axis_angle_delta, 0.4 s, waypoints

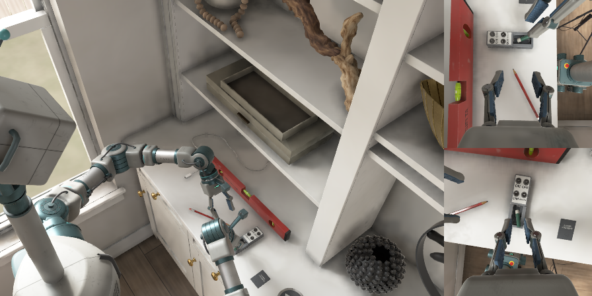R 532 -26 68, 44 11 -89, 25 -97 1, 24. L 558 94 79, 2 -58 -82, -100 -4 1, 56. Base. Camera 118 -590 1356, 35 55 -75, 84 -54 0

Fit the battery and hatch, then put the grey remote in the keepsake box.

right position: -0.1 -0.1 -0.1; rotation: 0.32 -0.75 -0.57 0.6
left position: 0.0 0.0 0.0
base: 0.0 0.0 0.0
